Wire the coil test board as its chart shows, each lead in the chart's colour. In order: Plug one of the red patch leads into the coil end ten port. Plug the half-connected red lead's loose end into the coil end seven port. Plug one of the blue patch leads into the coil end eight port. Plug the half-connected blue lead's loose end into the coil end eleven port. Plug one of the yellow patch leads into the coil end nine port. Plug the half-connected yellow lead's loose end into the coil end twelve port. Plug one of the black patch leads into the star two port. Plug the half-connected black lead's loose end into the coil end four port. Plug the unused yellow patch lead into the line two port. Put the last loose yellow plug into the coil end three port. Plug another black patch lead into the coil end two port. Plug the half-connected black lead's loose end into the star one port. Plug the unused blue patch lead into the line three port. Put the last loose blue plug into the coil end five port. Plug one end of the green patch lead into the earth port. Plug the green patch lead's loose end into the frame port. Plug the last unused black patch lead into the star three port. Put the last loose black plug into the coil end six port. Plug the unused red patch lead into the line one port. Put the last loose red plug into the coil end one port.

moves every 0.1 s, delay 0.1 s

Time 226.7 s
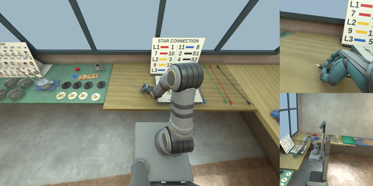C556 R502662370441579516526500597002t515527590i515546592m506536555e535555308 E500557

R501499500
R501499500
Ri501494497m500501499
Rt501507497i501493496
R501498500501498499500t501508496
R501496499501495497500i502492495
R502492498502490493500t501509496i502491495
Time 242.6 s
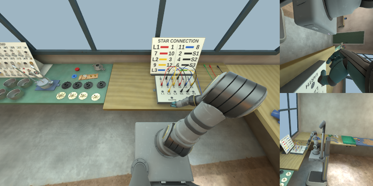C556 R559645330479580556407500464014t514521590i514558591m505537563e553546286 E500557

B502480500
B503471500
B504463501
B505456501
B506450500
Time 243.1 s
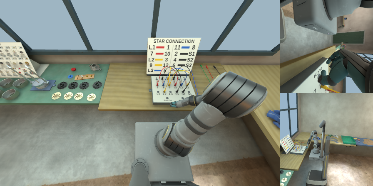C556 R559645330479580556406500465014t514521590i514558591m505537563e553546286 E500557

B506444500
B506439501
B507434501
B507430501
B507428501
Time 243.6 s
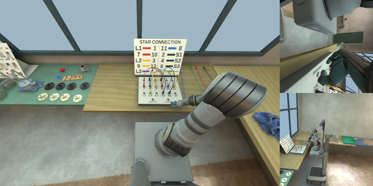C556 R559645330479580556406500465014t514521590i514558591m505537563e553546286 E500557

B507427501
B508426500
B508426500
B508428501
B507431501
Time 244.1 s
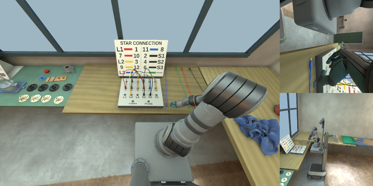C556 R559645330479580556406500465014t514521590i514558591m505537563e553546286 E500557

B507434501
B506439501
B506444501
B505450500
B505456500
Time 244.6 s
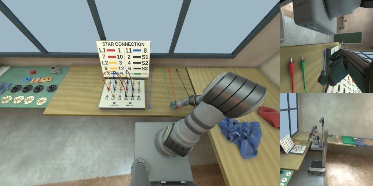C556 R559645330479580556407500465014t514521590i514558591m505537563e552546286 E500557

B504464500
B503472501
B502480500
B501488500
hold
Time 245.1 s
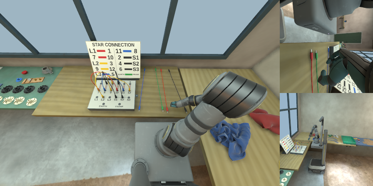C556 R559645330479580556407500465014t514521590i514558591m505537563e552546286 E500557

hold
hold
hold
hold
R496501501500498500500
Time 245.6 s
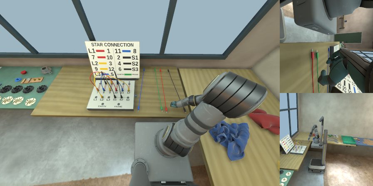C556 R559645330479580556406500465014t514521590i514558591m505537563e553546286 E500557

R490501503499495500500
R479503505499489499500
R467505508499483499500
R452507510498476500500
R441508512498471500500
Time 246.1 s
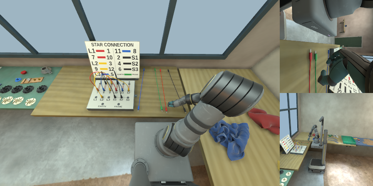C556 R553646332474581552411500455014t514521590i514558591m505537563e551546287 E500557

R434508513497467500500
R431506513497465499500
R429504513496465498500
R429501512495466496500
R431498510496467494500
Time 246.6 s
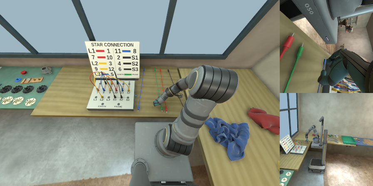C556 R524649336454584530443498418014t514521590i514558591m505537563e546549296 E500557

R436495508497469492500
R446492505499475492500
R458491502500480493500
R473492501501487496500
R485494500501492497500
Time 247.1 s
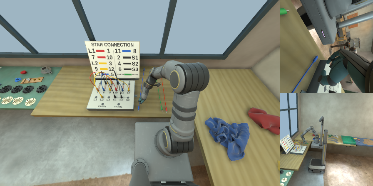C556 R498648337456590506482498402014t514521590i514558591m505537563e535553304 E500557

R494497501501497499500
R498498500
hold
hold
hold
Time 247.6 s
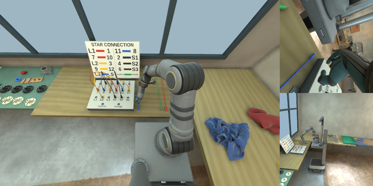C556 R494646337458591505489500401014t514521590i514558591m505537563e533553305 E500557

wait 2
R502507500
R503514500500499500500
R504525500
R504532500500499500500
R503534499500499500500
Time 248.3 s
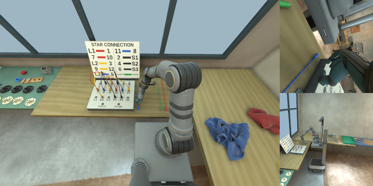C556 R494652337458591504490500401014t514521590i514558591m505537563e533555307 E500557

R501531499
R499525500
R499519500
R502512500
R505506500
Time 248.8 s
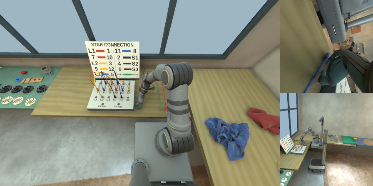C556 R494664337458591504491500400014t514521590i514558591m505537563e532561314 E500557

R509502500
R512501500
R511500500
R509499500
R507497500
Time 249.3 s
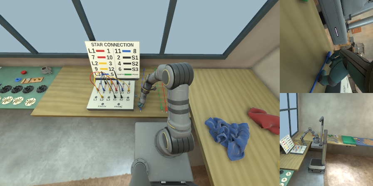C556 R498665337458591504491500400014t514521590i514558591m505537563e533561314 E500557

R505494500i500499501
R502491500
R500489500
R499491500
Ri500500499
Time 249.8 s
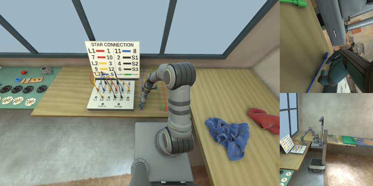C556 R499662337458591504491500400013t514521590i514557592m505537563e533560313 E500557

hold
hold
hold
R501499501499502498500
R501499501498505496500
R502498502496510493500
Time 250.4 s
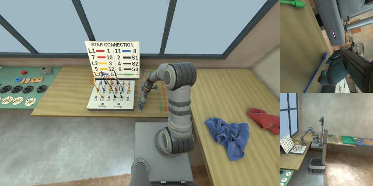C556 R499661337459591504490500401013t514521590i514557591m505537563e533559312 E500557

R502497502495515490500
R503496503493520487500
R504496502491523485500
R504497501489525484500
R504497501488525484500
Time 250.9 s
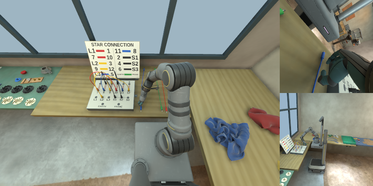C556 R501660338477597503464494407013t514521590i514557591m505537563e532558311 E500557

R503497500487525484500
R502496499486525484500
R502496498486525485500
R501495498485525485500e499502502
R501494499484525486500
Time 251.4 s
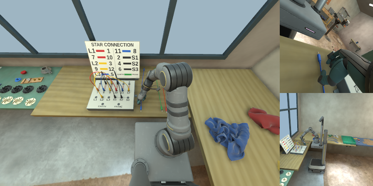C556 R502659337500599488430491429013t514521590i514557591m505537563e530558311 E500557

R500493500483524487500
R499492500482524488500
R497491501482524489500
R496491502481524490500
R493491503480524491500
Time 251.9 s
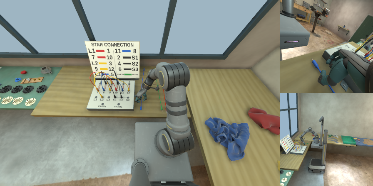C556 R502655336509592461408493462013t514521590i514557591m505537563e529560312 E500557

R490491503479524493500
R488492504479524494500
R486494504481522495500
R486495504483519496500
R488497503488514498500
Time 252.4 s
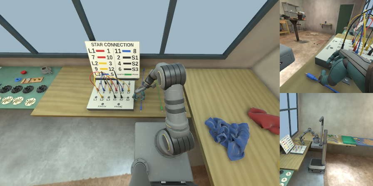C556 R497652337500575434400498498013t514521590i514557591m505537563e528563316 E500557

R492498502492509499500
R496499500496505500500
hold
hold
hold
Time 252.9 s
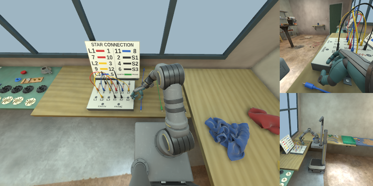C556 R493651337493568427400500509013t514521590i514557591m505537563e528565317 E500557

R504503498500499500500t500498500i500503500
R508507495500498500500
R515514489500496500500i500502500
R520518485500495500500
R521521484500495500500
R518521485500496500500
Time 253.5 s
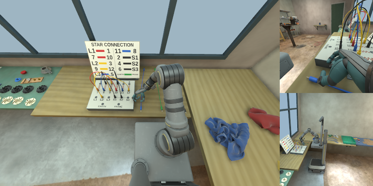C556 R497655334496568427400500505016t514519590i514560591m505537563e529566318 E500557

R511517489500497500500
R505512492
R502506496
hold
hold
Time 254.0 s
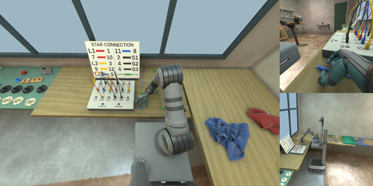C556 R502662329499568426400500501017t514519590i514560591m505537563e529568320 E500557

hold
R496505494500499500500t500502500i500498500
R493511488t500505500i500495500
R493512488
R496510494i500495500
Ri500495500
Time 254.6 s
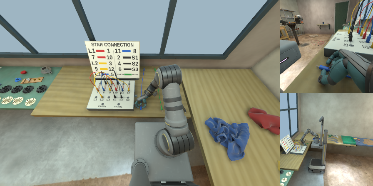C556 R501665326500568426400500500011t514523590i514556591m505537563e528569321 E500557

Rt500499500
Rt499497500i500496500
Ri501496501
hold
Ri500496501
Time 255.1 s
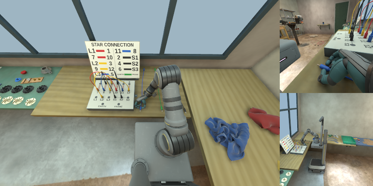C556 R500665326499568427400499500009t515522590i515551591m505537563e528570321 E500557

Ri500496501
Rt499498501i500495500
Ri500495500
Ri500495500
Rt499501500i500499499
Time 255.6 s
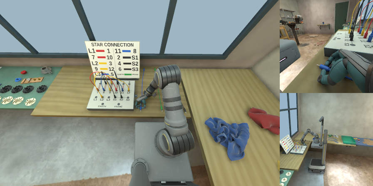C556 R500665326499568427400500501007t515522590i516546591m505537563e528570321 E500557

Rt499506499i501496497m500500498
R502498500t500510497i502493495m500500497
R502495500t500510497i502492495
R501491500t500510496i502490495m500500497
R501489500t500506498i502492497
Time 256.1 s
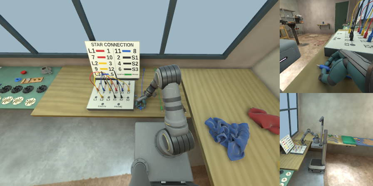C556 R500665326500568427400500500003t515525590i516544591m505537560e528569320 E500557

Ri502492496m500500497
hold
Rt500503498i502493496m500500497
Rt500502498i501494496
Rm500500498
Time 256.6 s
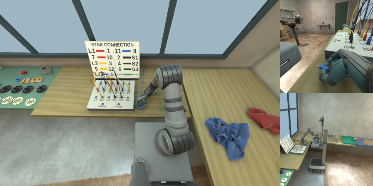C556 R500662326500568427400500500003t515525591i517545592m506537557e528567319 E500557

Rm500500498
Rm500500498
R501499500t500503498m500500498
R503494498
R507488495501501500500i501493496
